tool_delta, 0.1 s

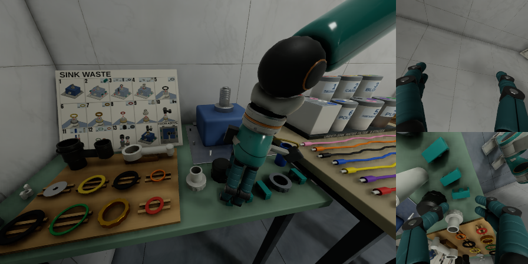R 71 240 205, -20 98 5, -23 1 -97, 48, tips 0 -33 145, 12 32 146, -12 32 146. L -145 -618 117, -77 10 63, 20 97 10, 126, tips 0 75 145, 12 -74 147, -12 -74 147. Base. Head -27 29. Camera 283, 0 48 88, 100 0 0

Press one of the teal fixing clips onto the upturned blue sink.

R504499522501500501501t500500500i500500500m500500500 L500500500
